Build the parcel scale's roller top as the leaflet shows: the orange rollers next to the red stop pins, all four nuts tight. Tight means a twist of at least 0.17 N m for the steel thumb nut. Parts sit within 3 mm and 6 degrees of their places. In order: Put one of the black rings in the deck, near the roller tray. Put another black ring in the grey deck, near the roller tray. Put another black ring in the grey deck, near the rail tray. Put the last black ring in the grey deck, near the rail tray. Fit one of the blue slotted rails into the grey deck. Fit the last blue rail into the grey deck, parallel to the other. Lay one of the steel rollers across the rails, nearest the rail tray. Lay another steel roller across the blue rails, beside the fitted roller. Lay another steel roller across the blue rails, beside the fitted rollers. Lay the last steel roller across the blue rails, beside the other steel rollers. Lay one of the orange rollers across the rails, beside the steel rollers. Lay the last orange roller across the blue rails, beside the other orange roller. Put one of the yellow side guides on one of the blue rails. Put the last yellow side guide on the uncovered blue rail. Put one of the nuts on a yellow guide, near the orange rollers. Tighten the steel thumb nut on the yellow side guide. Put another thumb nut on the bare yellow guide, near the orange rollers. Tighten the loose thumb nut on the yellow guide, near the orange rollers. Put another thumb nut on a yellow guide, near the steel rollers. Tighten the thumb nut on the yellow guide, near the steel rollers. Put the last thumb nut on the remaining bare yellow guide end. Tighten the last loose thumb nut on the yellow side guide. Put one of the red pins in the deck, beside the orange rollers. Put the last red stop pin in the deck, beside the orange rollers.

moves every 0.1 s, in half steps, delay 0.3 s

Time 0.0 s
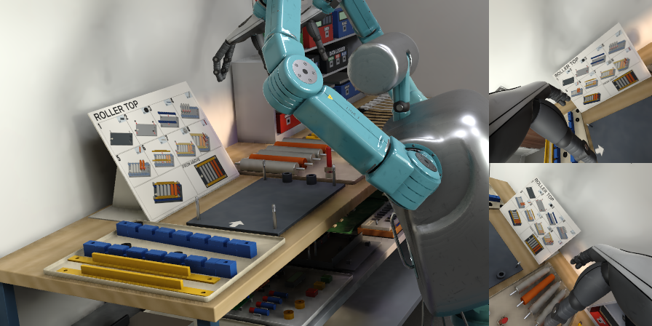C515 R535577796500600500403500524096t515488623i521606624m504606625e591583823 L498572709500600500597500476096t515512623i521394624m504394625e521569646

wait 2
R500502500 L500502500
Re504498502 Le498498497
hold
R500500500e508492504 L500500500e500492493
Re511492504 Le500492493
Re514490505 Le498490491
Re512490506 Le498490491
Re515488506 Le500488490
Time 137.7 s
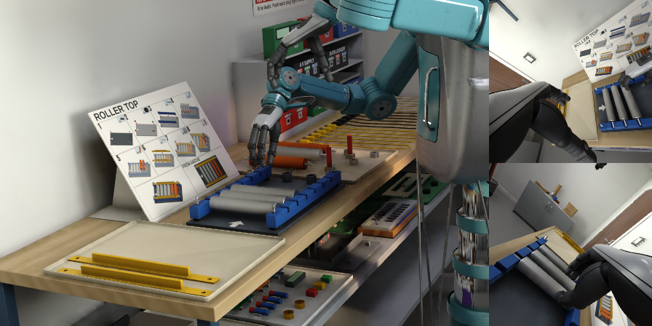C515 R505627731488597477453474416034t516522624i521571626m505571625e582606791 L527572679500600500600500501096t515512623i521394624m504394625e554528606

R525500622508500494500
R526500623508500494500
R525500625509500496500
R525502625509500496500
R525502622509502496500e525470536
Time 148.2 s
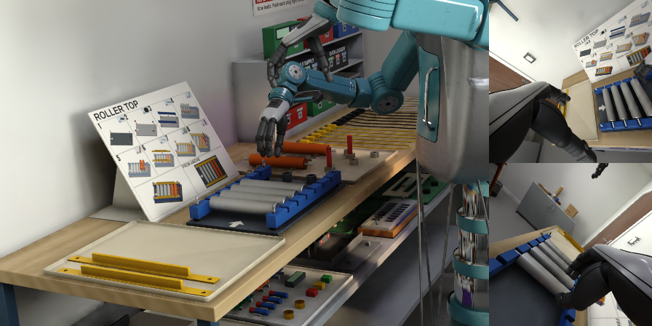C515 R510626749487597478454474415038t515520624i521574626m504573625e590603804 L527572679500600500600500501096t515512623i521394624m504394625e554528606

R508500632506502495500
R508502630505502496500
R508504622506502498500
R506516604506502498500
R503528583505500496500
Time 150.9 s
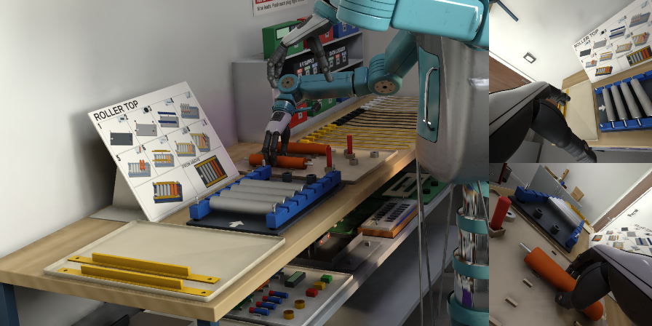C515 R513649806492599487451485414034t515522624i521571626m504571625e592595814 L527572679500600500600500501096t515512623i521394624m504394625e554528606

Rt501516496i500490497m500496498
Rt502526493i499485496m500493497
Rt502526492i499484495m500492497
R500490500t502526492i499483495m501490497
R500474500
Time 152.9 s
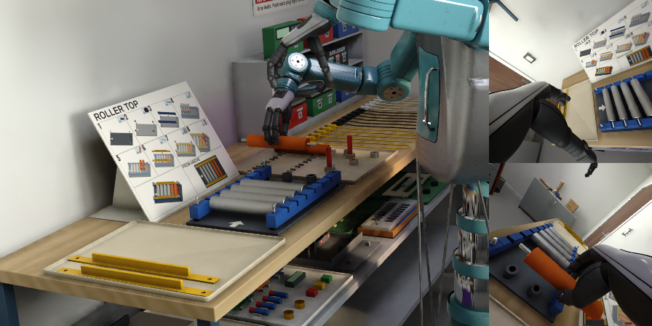C515 R514626768488597480453477415028t515525624i521567625m505568625e596600811 L527572679500600500600500501096t515512623i521394624m504394625e554528606

R503528425494500502500
R502538450
R502542476
R501532492498500501500
Rt503527491m500491497
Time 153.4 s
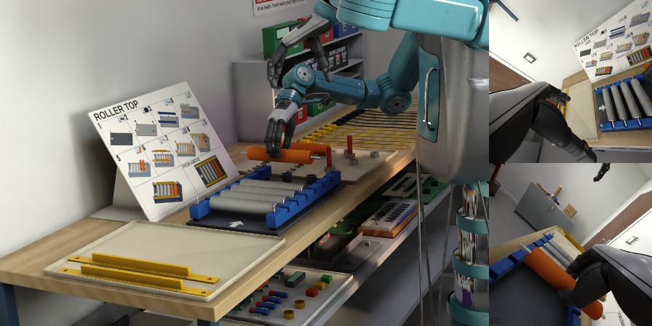C515 R514629743486596475454472416028t515525624i521567625m505568625e594607800 L527572679500600500600500501096t515512623i521394624m504394625e554528606

R500502500
hold
hold
R500508500
R500518500501500502500
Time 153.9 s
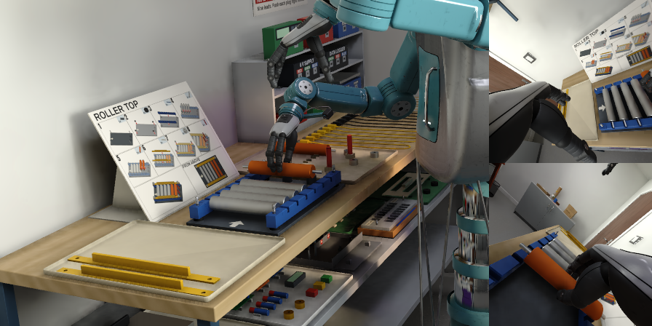C515 R515636739486596474454470416028t515525624i521567625m504568626e596609798 L527572679500600500600500501096t515512623i521394624m504394625e554528606

R500522500
R501520502501502502500
R500514500
R500508500
R500508500
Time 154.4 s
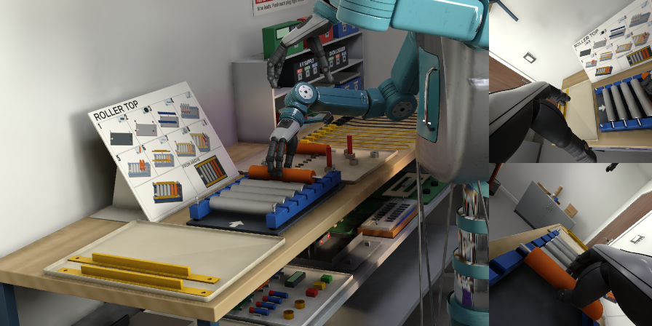C515 R514640739485596475454471416028t515525624i521568625m504568626e596610797 L527572679500600500600500501096t515512623i521394624m504394625e554528606

R500512500
R500514500
R500512500
R500508500
hold
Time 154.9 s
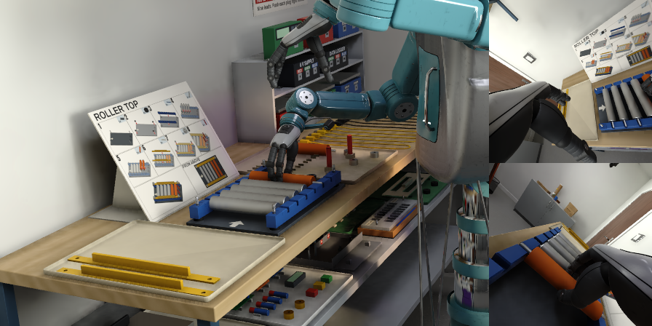C515 R514643739485596475453471417028t515525624i521568625m504568626e597611796 L527572679500600500600500501096t515512623i521394624m504394625e554528606

hold
Rt503520494i499488496m500493497
Rt501507498i500496499m500498499
Rt500499500i500501500m500501500
Rt500499500i500501500m500501500
Rt500499500i500502500m500502500
Rt500498500i500502500m500502500
Rt500496500i500504500m500504500
Ri500502500
Rt500498500
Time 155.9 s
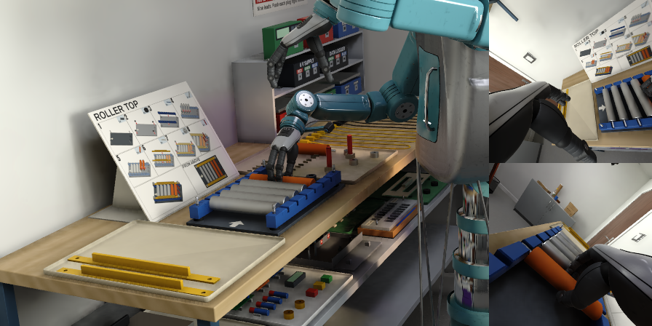C515 R514645739484596475454470417032t515523624i521570625m504570626e598611796 L527572679500600500600500501096t515512623i521394624m504394625e554528606

R500502500
R500498500m500503500
R500484500
R500464500
R500442503m500499500e490492507
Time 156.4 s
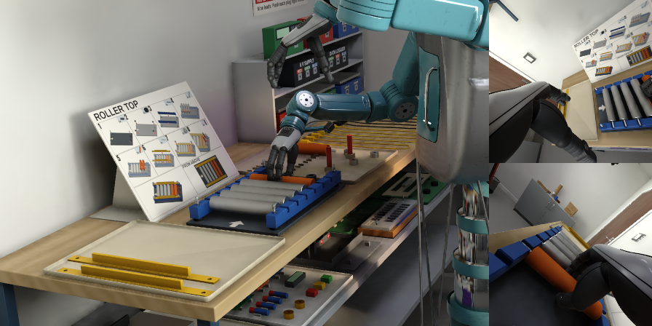C515 R514645740484596475454470417038t515519624i521573625m504573625e598611796 L527572679500600500600500501096t515512623i521394624m504394625e554528606

R502430513502500499500
R507434542t500501500
R514446577503500498500
R518468607503500498500
R522488621505500496500
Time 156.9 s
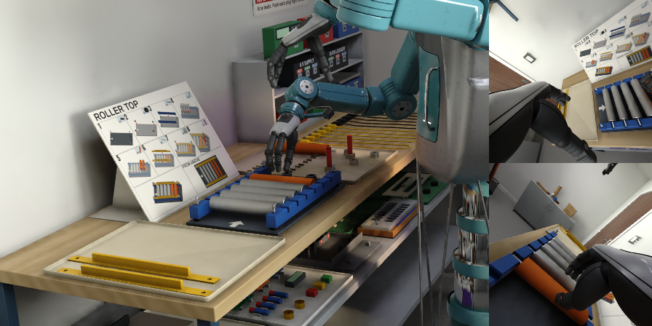C515 R515634741485596475453471416039t515519624i521573625m504574625e596609798 L527572679500600500600500501096t515512623i521394624m504394625e554528606

R523498626504500495500e536468551
R521500627505500496500
R521502627505500496500
R521502630505500496500
R521500630505500496500
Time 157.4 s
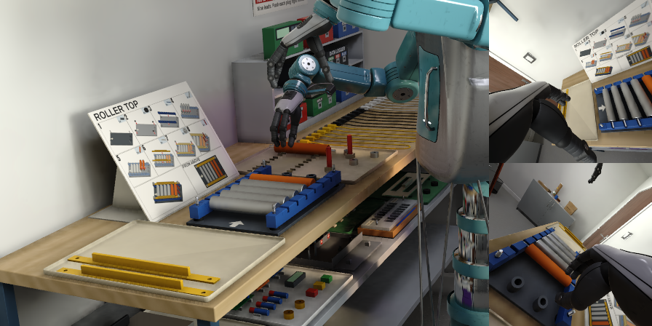C515 R520626768487597479452475416038t515520624i521573625m504574625e603600813 L527572679500600500600500501096t515512623i521394624m504394625e554528606

R523500629505500496500
R521500627505500496500
R521502627505500496500
R521502623506500495500
R519506614
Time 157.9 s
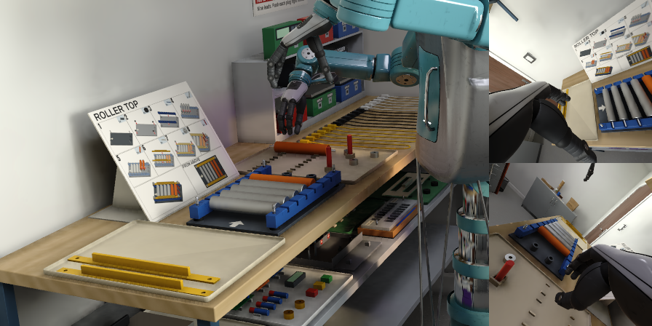C515 R525626802489598482452479415038t515520624i521573625m504574625e608591822 L527572679500600500600500501096t515512623i521394624m504394625e554528606

R516518596506500498500
R514532577506500498500
R508542547
R503542520503500498500
R501530504
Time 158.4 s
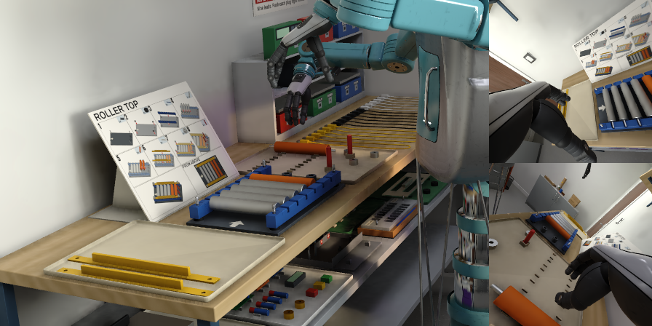C515 R531628832491598485452482414038t515520624i521573625m504574625e604583827 L527572679500600500600500501096t515512623i521394624m504394625e554528606

hold
hold
hold
R501522502
R502544503500502500500
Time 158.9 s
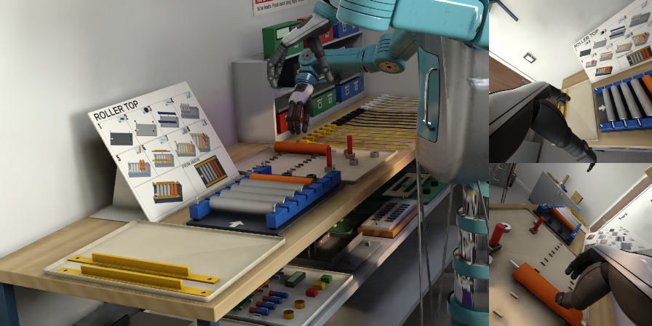C515 R532636839492599487452485414038t515520624i521573625m504574625e599583826 L527572679500600500600500501096t515512623i521394624m504394625e554528606

R501554502
R498552501
R497540500
R499528498
R500514500
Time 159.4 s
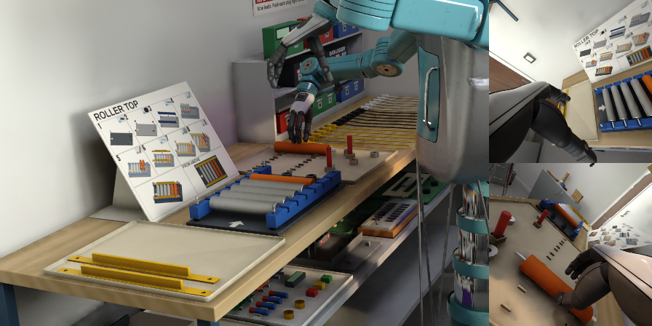C515 R532644839492599487451484414038t515520624i521573625m504574625e597585824 L527572679500600500600500501096t515512623i521394624m504394625e554528606

hold
hold
hold
Rt500505500i500495500m500495500
hold
Rt500505500i500495500m500495500
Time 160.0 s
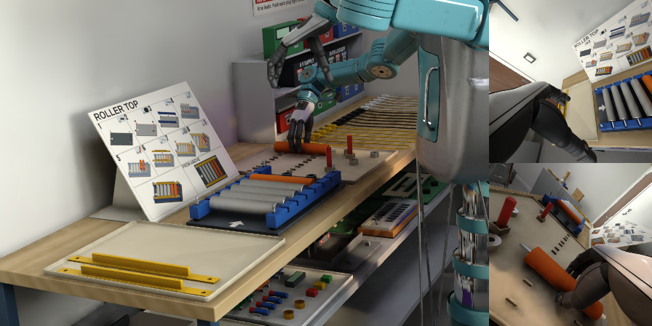C515 R532649839492599487451485414038t515520624i521573625m504574625e593586822 L527572679500600500600500501096t515512623i521394624m504394625e554528606

Rt500499500i499500500m500495500
Rt500509498i500494498m500497499
Rt501519495i499488497m500495498
Rt502527492i499483495m500492497
Rt502525492m500492497
R500490500t502525492i500482495m500490497
R500474500
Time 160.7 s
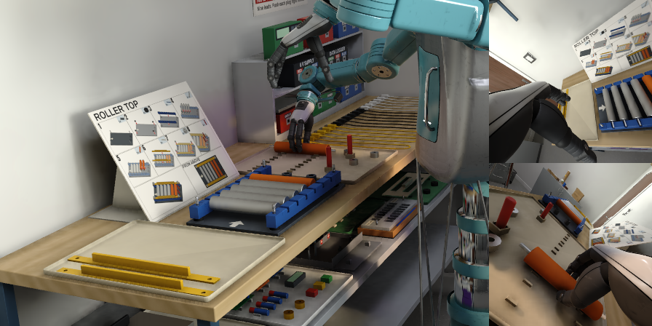C515 R532649839492599487451485414028t515525624i521568625m504569625e593586822 L527572679500600500600500501096t515512623i521394624m504394625e554528606

R501450502
R501432502
R498420491
R497416472498500501500
R493430445496500501500
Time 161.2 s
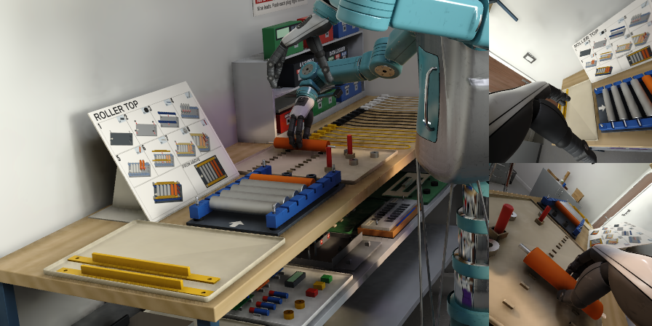C515 R532644839492599487451485414028t515525624i521568625m504568626e596585824 L527572679500600500600500501096t515512623i521394624m504394625e554528606

R491456419494500502500e538510501
R488482401494500502500e531522491
R486494395495498504500e523530485
R484498394495498504500e515532481
R486500393492500503500e510530480
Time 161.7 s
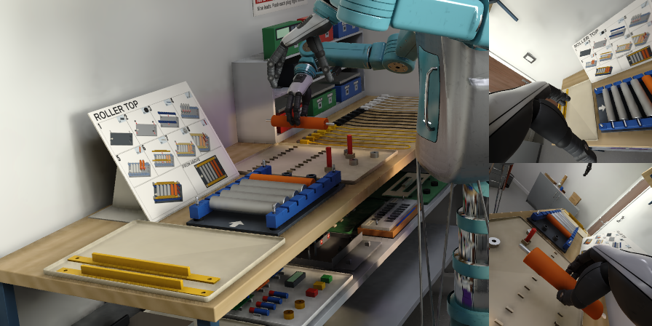C515 R531627829492599486451484415028t515525624i521567625m504568626e606584827 L527572679500600500600500501096t515512623i521394624m504394625e554528606

R486500393492500503500
R486500393495498504500
R484498394495498504500
R486498395
R486498395495500504500
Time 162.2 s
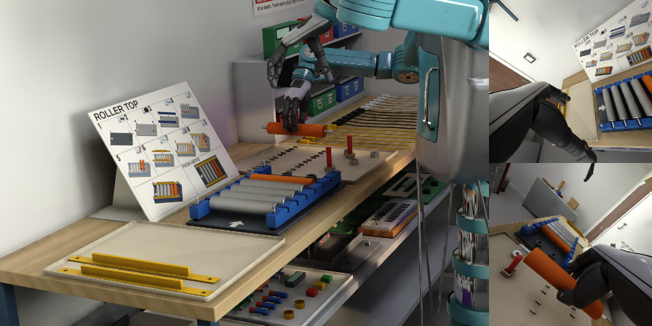C515 R527626798490598481452479415028t515525624i521567625m504568626e610593821 L527572679500600500600500501096t515512623i521394624m504394625e554528606

R486498395494498505500
R487500394
R487504397494500502500
R488514408494500502500
R490528427
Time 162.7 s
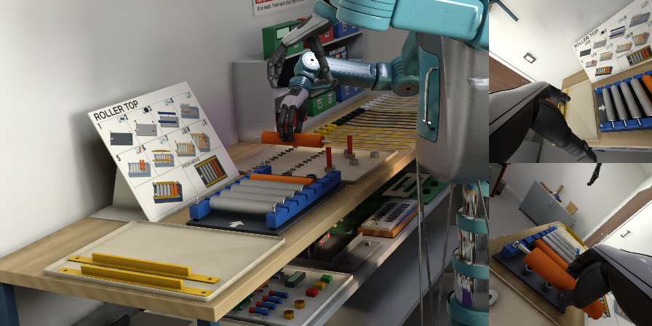C515 R523626773487597478453475415028t515525624i521567625m504568626e607599816 L527572679500600500600500501096t515512623i521394624m504394625e554528606

R494538452497500502500
R498542474t503526492
R500532490
hold
hold
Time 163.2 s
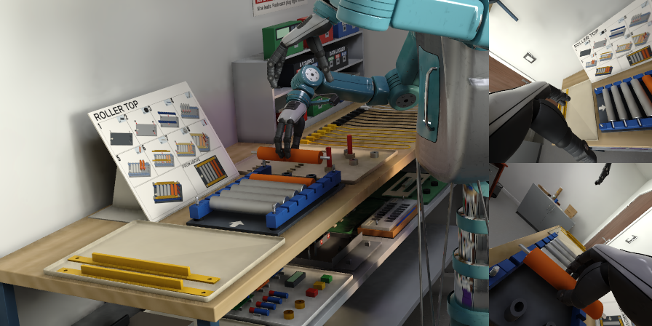C515 R520632751486596475454471416028t515525624i521567625m504568626e602606806 L527572679500600500600500501096t515512623i521394624m504394625e554528606

R501498502
hold
R500500500
R498508501
R498518501499500498500
R500520503
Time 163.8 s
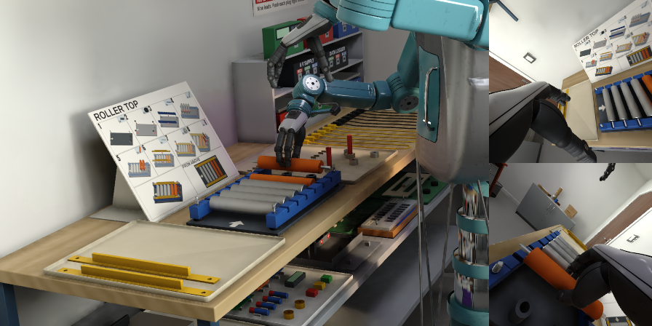C515 R520636750486596474454470416028t515525624i521567625m504568626e603607805 L527572679500600500600500501096t515512623i521394624m504394625e554528606

R500518500
R500512500
R500508500
R500510500
R500514500
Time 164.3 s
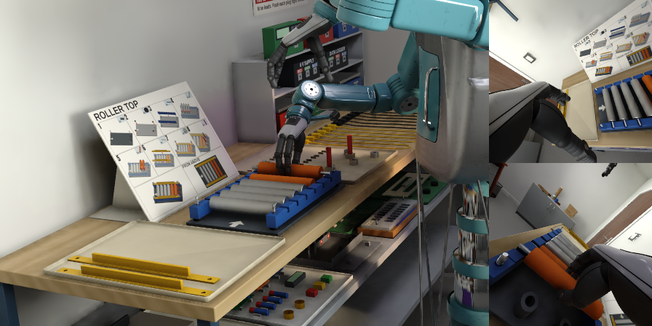C515 R520641750487596474454470416028t515525624i521567625m504568626e603608804 L527572679500600500600500501096t515512623i521394624m504394625e554528606

R500514500
R500512500
hold
hold
hold
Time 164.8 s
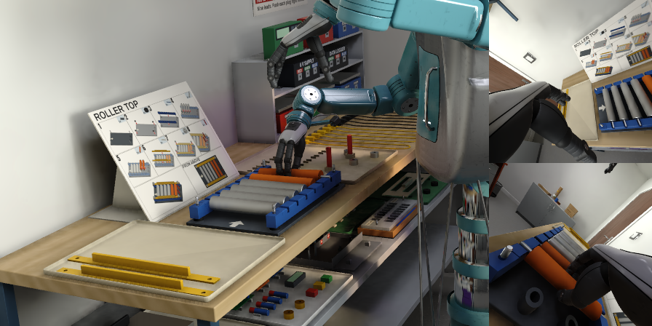C515 R520644750486595474454470416028t515525624i521567625m504568626e603608803 L527572679500600500600500501096t515512623i521394624m504394625e554528606

R501500502t501514497i499491498m500495498
Rt500499500i500499500m500499500
Ri500501500m500501500
Rt500499500i500501500m500502500
Rt500499500i500502500m500502500
Rt500498500i500502500m500502500
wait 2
R500492500
R500478500t500501500
R499460498502498499500e491496504
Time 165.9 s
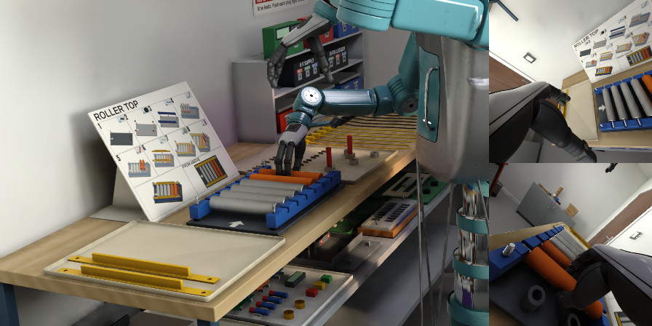C515 R520645750486595474454470416035t515522625i521571626m504572626e604608802 L527572679500600500600500501096t515512623i521394624m504394625e554528606

R498448497506496495500
R483442488514492492500
R463442475523486490500
R445452467527482489500
R435470461527482489500
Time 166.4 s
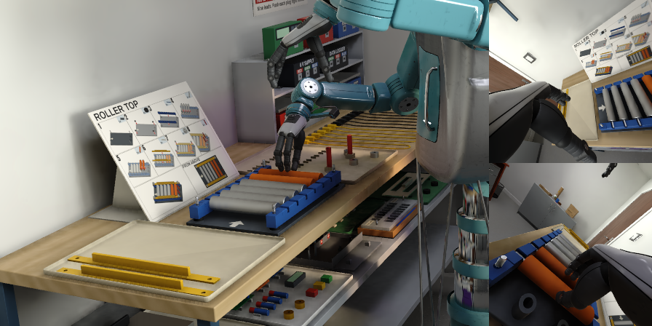C515 R520637750488596475454473415035t515522625i521572626m504572626e601607804 L527572679500600500600500501096t515512623i521394624m504394625e554528606

R438486462524486492500
R446494466516490495500
R463498475509494498500
hold
R496500498
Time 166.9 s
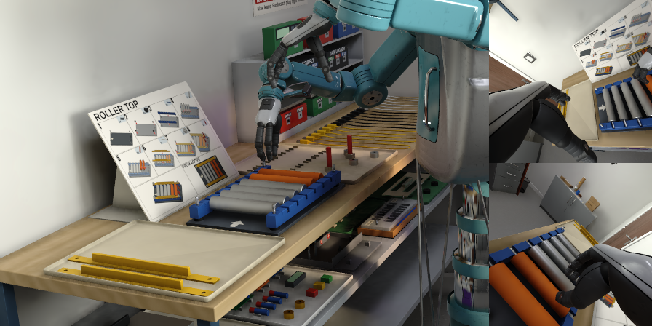C515 R507628743499600496465496406035t515522625i521572626m504572626e575599797 L527572679500600500600500501096t515512623i521394624m504394625e554528606

hold
hold
hold
B502503499
B505509498
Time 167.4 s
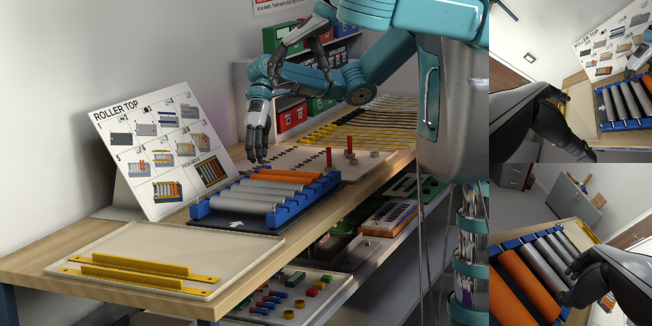C515 R502627740500600500468500405035t515522625i521572626m504572626e569597792 L527572679500600500600500501096t515512623i521394624m504394625e554528606

B508517497
R499500496 B511524496
B514530495
B518535494
B521541493
B523546492
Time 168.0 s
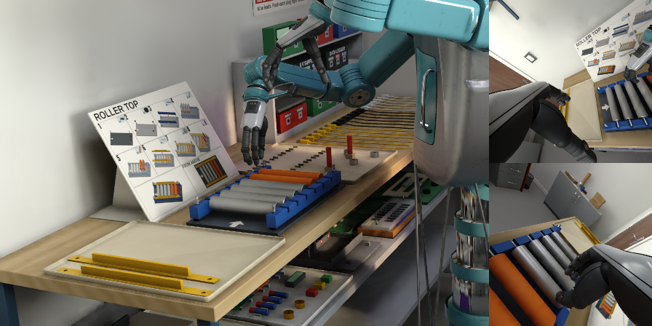C515 R500627734500600500467500406035t515522625i521572626m504572626e567597786 L524572674500600500600500500096t515512623i521394624m504394625e550528600

B525550491
B527554490
B529557489
B530560489
B531562489
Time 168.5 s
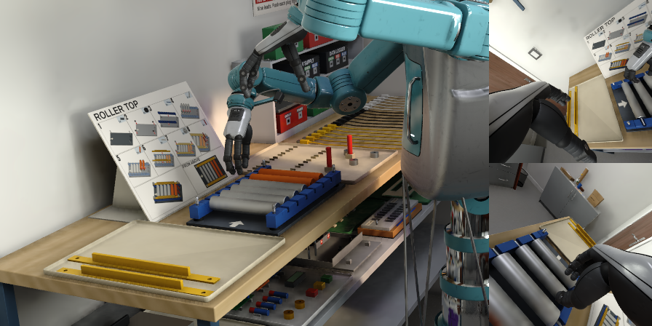C515 R489627715500600500464500407035t515522625i521572626m504572626e558597765 L512572653500600500600500498096t515512623i521394624m504394625e536528579

B532563488
B532563488
B532563489
B531563489
B530561489
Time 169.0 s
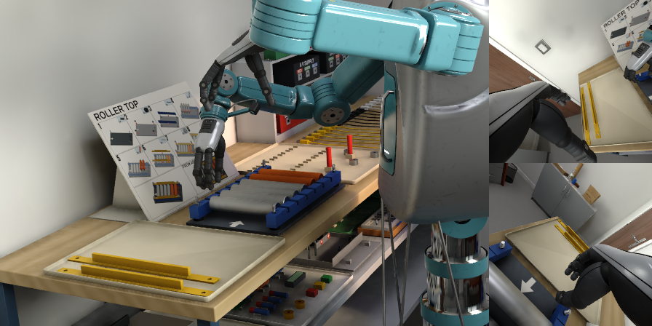C515 R473627688500600500460500408035t515522625i521572626m504572626e544597735 L493572625500600500600500493096t515512623i521394624m504394625e514528550

B529558489
B528555490
B526552491
B524548491
B521543492
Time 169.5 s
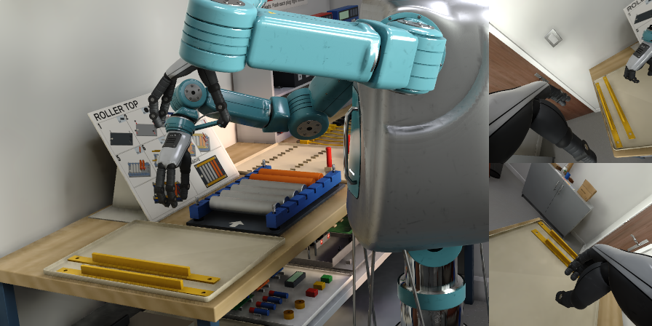C515 R454627658500600500456500410035t515522625i521572626m504572626e526597699 L471572595500600500599500489096t515512623i521394624m504394625e487528516

B518537493
B516531494
B513525496
B509519497
B506512498
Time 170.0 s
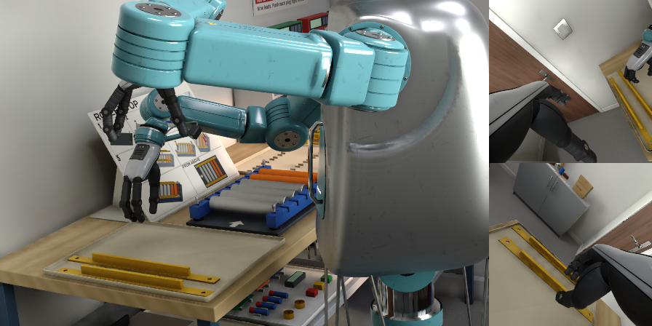C515 R441627639500600500453500411035t515522625i521572626m504572626e515597680 L456572576500600500599500486096t515512623i521394624m504394625e470528498

B503505499
hold
hold
hold
hold
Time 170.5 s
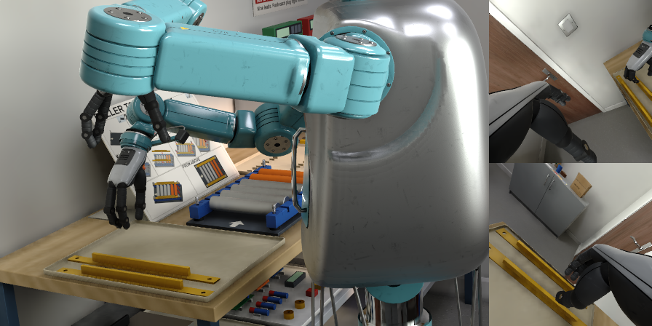C515 R437627634500600500453500412035t515522625i521572626m504572626e512597675 L452572570500600500599500485096t515512623i521394624m504394625e466528493

hold
hold
R503518498t500502500i500496500m500497500
R508534494t500506500i500494500m500494500
R508540491
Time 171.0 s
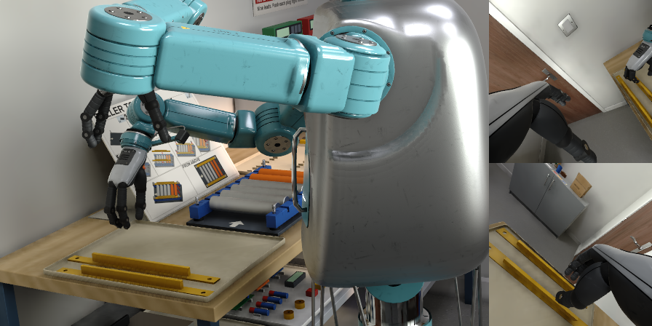C515 R437627634500600500453500412035t515522625i521572626m504572626e512597675 L452572570500600500599500485096t515512623i521394624m504394625e466528494

R507534492t500507499i500494499m501497499
R505522496t500502500i500499500
Rm500499500
Rt500499500i500501500
hold
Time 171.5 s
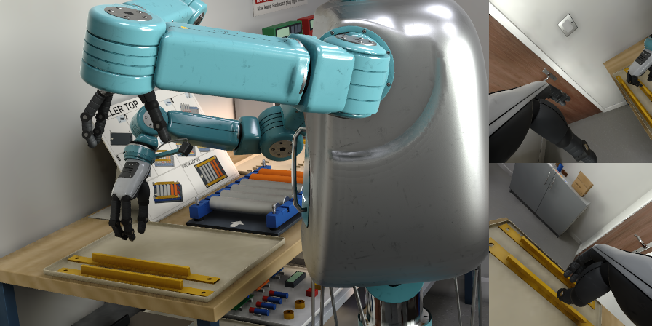C515 R439635632500600500453500412021t515529624i521564625m504566625e515600673 L452572570500600500599500485096t515512623i521394624m504394625e466528493

hold
R500522500
R500546500
R502556499499502498500
R502552499
R500540500
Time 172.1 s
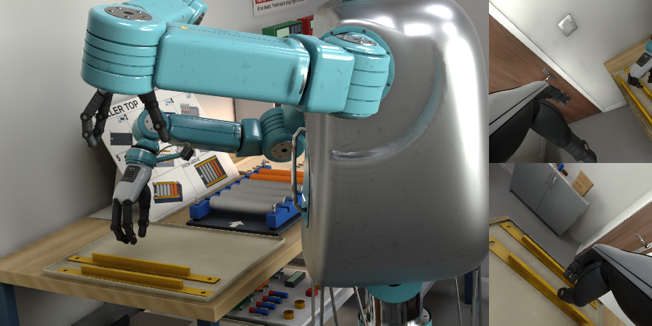C515 R439637633500600500453500412022t515529624i521565625m504565626e515600673 L452572570500600500599500485096t515512623i521394624m504394625e466528493

R500528500
R500514500
R500506500
hold
hold
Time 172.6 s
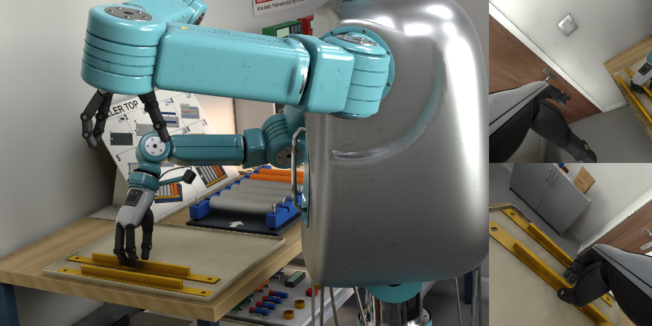C515 R439649632500600500452500412022t515529624i521565625m504565626e516603671 L452572570500600500599500485096t515512623i521394624m504394625e466528493

hold
Rt500505500i500495500m500494500
hold
Ri500495500m500494499
Rt500504500i500494500m500494499
Rt500504500i500495500m500494500
Rt500504500i500494500
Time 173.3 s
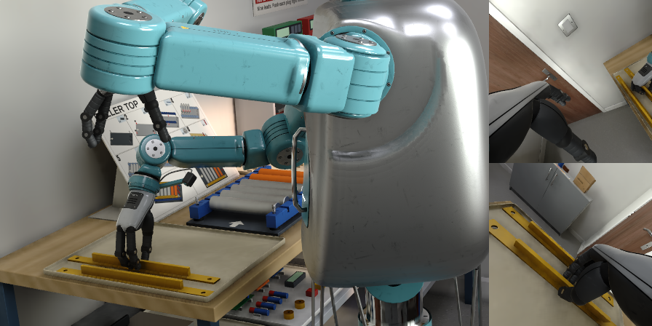C515 R439650632500600500452500412014t515532624i521561626m504561626e517603671 L452572570500600500599500485096t515512623i521394624m504394625e466528493

Rt500504500i500497500m500501500
Rt500505498i499496498m500498498
Rt501510496i499493496m500495497
Rt501515494i499489495m501493497
R500490500
